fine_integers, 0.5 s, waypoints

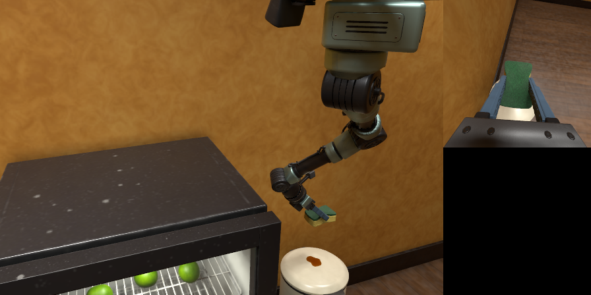R 146 -357 605, -47 -54 -70, -75 66 0, 45. Camera -25 777 1330, 40 -83 -40, -90 -43 -1
14586,-35652,60485,9867,-21667,4137,4481

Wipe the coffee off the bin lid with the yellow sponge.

14638,-35664,55520,9876,-21667,4145,4400
